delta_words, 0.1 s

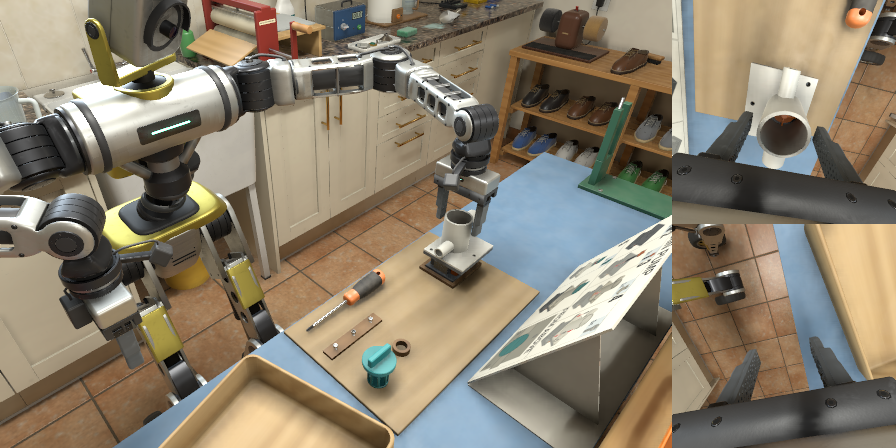R -306 534 438, 0 100 0, 68 0 -73, 59. L 239 562 765, 0 100 0, -69 0 72, 73. Base. Camera 1494, -1 60 80, 100 1 0

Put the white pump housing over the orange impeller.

R right 0 L right 0 tipaway 0 open 8 B500500500
